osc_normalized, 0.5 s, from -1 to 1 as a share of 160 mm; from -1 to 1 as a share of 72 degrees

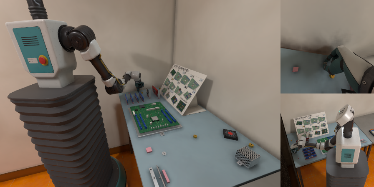R 548 -334 16, 4 0 -100, 100 -3 4, 1, tips 15 35 124, 16 57 125, 7 44 68, -10 40 60, -21 40 54. Base. Camera -614 -577 510, 90 18 -41, 17 -98 -6

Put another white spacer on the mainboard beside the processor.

[-0.011, 0.001, 0.235, 0.000, 0.000, 0.003, 1.00, 0.000, 0.000, 0.000, 0.000, 0.000, 0.000, 0.000, 0.001, -0.024, 0.001, 0.008, -0.015, -0.003, 0.013, -0.023, 0.000, 0.000, 0.000]
